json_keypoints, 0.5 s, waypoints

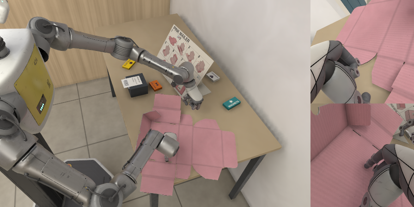R 607 -9 814, 1 1 -100, 20 98 1, 73, tips 9 -10 133, 17 112 134, 7 47 80, -11 43 72. L 756 219 854, -10 8 -99, -66 74 13, 11, tips 15 -20 122, 22 -45 69, 7 -47 80, -11 -43 72. Base. Camera 519 -635 1884, 3 66 -75, 100 -4 0
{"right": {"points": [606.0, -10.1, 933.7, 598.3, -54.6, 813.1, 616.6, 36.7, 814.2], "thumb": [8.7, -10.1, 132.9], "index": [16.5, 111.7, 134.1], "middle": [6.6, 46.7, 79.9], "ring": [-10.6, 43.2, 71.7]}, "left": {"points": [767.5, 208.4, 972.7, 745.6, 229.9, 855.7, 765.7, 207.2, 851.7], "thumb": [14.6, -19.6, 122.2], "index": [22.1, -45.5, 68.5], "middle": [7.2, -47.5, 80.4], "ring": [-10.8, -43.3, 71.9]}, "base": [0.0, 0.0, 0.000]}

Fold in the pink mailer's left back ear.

{"right": {"points": [603.3, -10.6, 915.9, 595.5, -49.3, 796.1, 610.3, 27.3, 795.7], "thumb": [9.7, 0.2, 135.4], "index": [18.5, 97.7, 138.1], "middle": [6.6, 46.6, 79.8]}, "left": {"points": [770.1, 200.0, 936.9, 747.3, 219.4, 819.7, 770.4, 200.0, 815.9], "thumb": [14.5, -19.4, 122.3], "index": [22.3, -44.9, 68.9], "middle": [7.2, -47.0, 79.9], "ring": [-10.7, -43.3, 72.1]}}
